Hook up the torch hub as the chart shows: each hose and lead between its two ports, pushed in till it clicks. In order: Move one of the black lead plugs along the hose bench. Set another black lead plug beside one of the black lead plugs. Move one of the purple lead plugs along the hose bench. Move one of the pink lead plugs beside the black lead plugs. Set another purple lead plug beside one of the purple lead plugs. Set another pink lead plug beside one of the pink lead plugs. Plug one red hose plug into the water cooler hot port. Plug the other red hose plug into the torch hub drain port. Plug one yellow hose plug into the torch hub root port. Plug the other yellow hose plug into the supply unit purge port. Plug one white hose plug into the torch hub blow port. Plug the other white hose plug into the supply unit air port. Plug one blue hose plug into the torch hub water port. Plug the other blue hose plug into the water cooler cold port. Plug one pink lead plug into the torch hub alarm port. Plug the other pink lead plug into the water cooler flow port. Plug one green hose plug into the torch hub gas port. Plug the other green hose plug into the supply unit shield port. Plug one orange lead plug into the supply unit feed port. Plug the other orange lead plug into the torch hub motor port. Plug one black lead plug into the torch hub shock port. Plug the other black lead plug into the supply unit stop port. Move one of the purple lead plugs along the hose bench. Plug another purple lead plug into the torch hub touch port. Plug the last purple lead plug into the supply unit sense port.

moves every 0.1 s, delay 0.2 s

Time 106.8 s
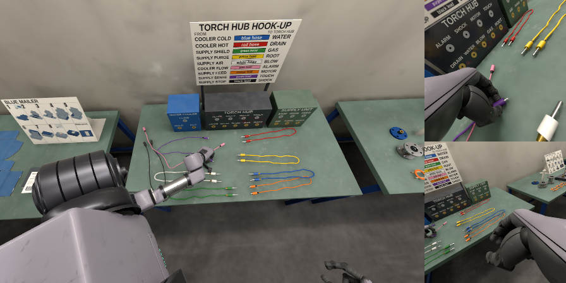C562 R585648220442572538567514573022t515528624i522566625m505566625r489540566l473538560e539630129 L493714337507600499455502411007t515462622i522439624m505440624r488459558l473461553e418649264 E558562

L499481504500499500500t501488496i499508497m500507497r500499499l500499499
L498473514500494500500t501490497i500506498m500505498r500499499l500499499
L497472525500488500500t501491497i500505498m500504498r500499499
L495480534500483500500
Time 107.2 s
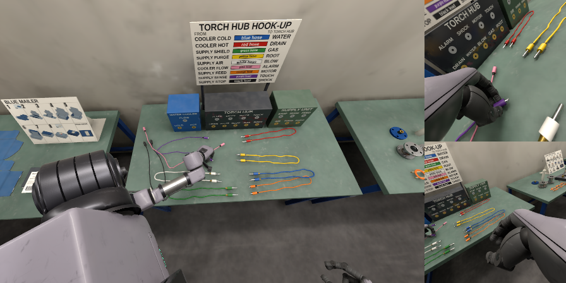C562 R585648220442572538567514573022t515528624i522566625m505566625r489540566l473538560e539630129 L493707340507600499458502409008t515464623i522441625m505441624r488458556l472460551e417649266 E558562

L492490538500481500500t502488496i500506498m500505498
L487500537500480500500t502487496m500506498
L484507534500480500500i499507498
L486517528500483501500t502488496
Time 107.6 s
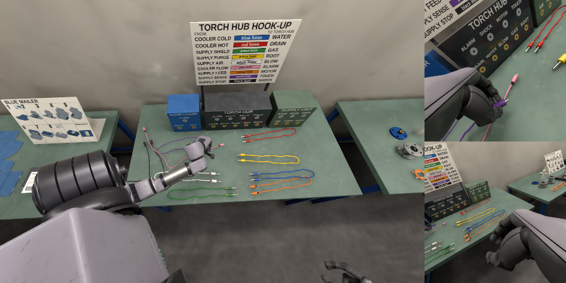C562 R585648220442572538567514573022t515528624i522566625m505566625r489540566l473538560e539630129 L490702353508600500480502402008t515464623i522440625m505440624r488457556l472460551e418649278 E558562

L490525520500487501500
L495525509501492500500
L497520503501496500500
L499511500
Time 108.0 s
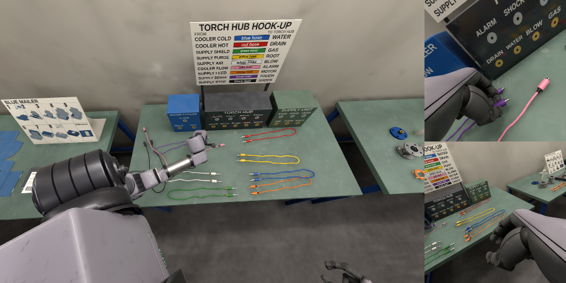C562 R585648220442572538567514573022t515528624i522566625m505566625r489540566l473538560e539630129 L485709364507600501503501400008t515463623i522440625m505440625r488457556l472460551e422649284 E558562

Lt501494498i500504499m500504498
hold
L500500500
Lt501495499i500503499m500503499
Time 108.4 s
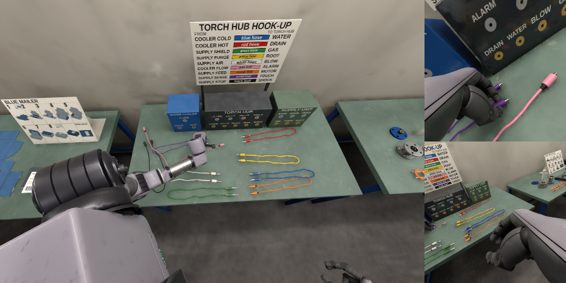C562 R585648220442572538567514573022t515528624i522566625m505566625r489540566l473538560e539630129 L485713364507600502505502400008t515464623i522440625m505441625r488457556l472460551e423649283 E558562

Lt500498500i500501500m500501500
Lt500500499i500499500m500499500
Lt500500499
Lt500501500i500499500m500499500
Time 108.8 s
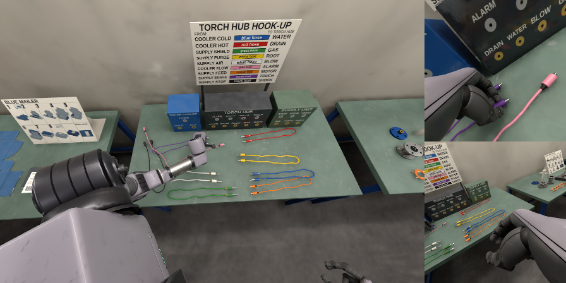C562 R585648220442572538567514573022t515528624i522566625m505566625r489540566l473538560e539630129 L485713364507600502505502400010t515465624i522440625m505440625r488457556l472460551e423649283 E558562

Lt500501500i500499500m500499500
Lt500503500i500497500m500497500
Lm500497500
Lt500503500i500497500m500497500r500501503l500501503
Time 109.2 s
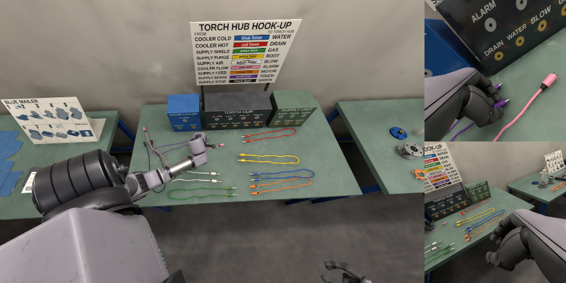C562 R585648220442572538567514573022t515529624i522566625m505566625r489540566l473538560e539630129 L485713364507600502505502400013t515466623i522438625m505439625r488457556l472460551e423649283 E558562

Lt500503501m500498500r500503506l501502505
Lt500503501r500502508l501502506
Lr500501506l500501505
Lr500500504
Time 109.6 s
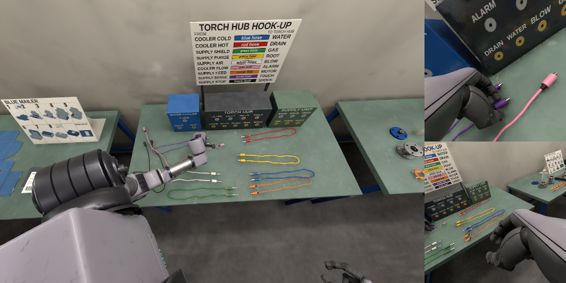C562 R585648220442572538567514573022t515528624i522566625m505566625r489540566l473538560e539630129 L485713364507600502505502400020t515470624i522435625m505435625r489459560l473462555e423649283 E558562

Ll500500502
L500499500r500500502
L499490500l500500501
L498481500
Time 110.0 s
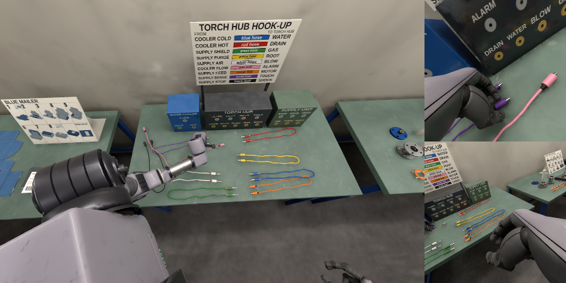C562 R585648220442572538567514573022t515528624i522566625m505566625r489540566l473538560e539630129 L485713364507600502505502400021t515471624i522435625m505435625r489460566l473462559e423649283 E558562

L495478500
L492483499
L494490499
hold
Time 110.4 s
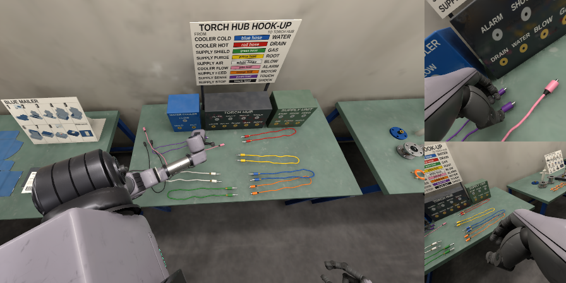C562 R585648220442572538567514573022t515528624i522566625m505566625r489540566l473538560e539630129 L483705364507600502505502400021t515471624i522435625m505435625r489460566l473462559e418648284 E558562

hold
L500500500
L500498500
L501489500
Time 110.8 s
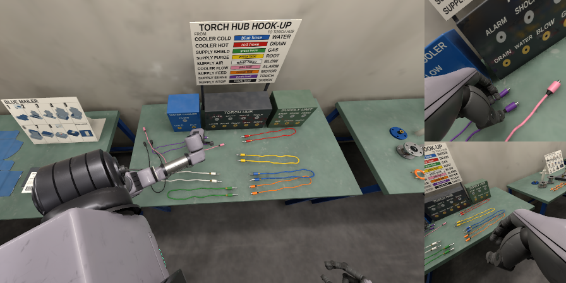C562 R585648220442572538567514573022t515528624i522566625m505566625r489540566l473538560e539630129 L482705364507600502505502400021t515471624i522435625m505435625r489460566l473462559e417647285 E558562

L504480500500499500500
L518474499500496500500
L534474498500492500500
L549484496500489500500
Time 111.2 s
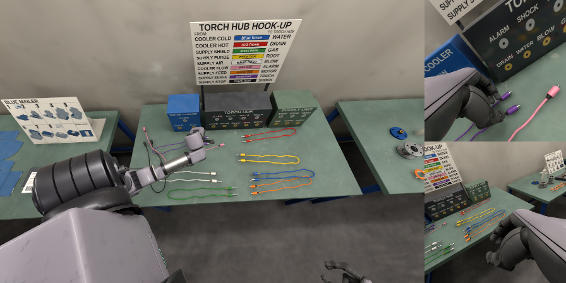C562 R585648220442572538566514573022t515528624i522566625m505566625r489540566l473538560e539630129 L485697363507600503507502400021t515471624i522435625m505435625r489460566l473462559e420648285 E558562

L554498495500487500500
L545514495500488500500
L532526496500490501500
L515527498500494501500
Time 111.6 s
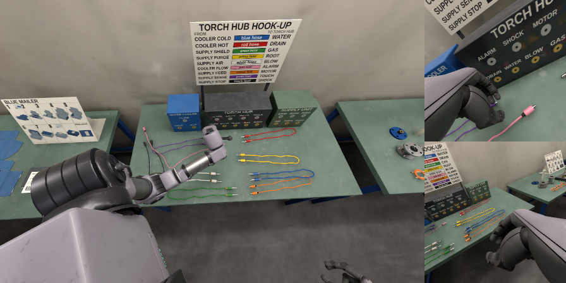C562 R585648220443572538567514573022t515528624i522566625m505566625r489540566l473538560e539630129 L505696362507600504524502403021t515471624i522435625m505435625r489460566l473462559e446652281 E558562

L506521500500497500500
L501512500
L500504500
hold
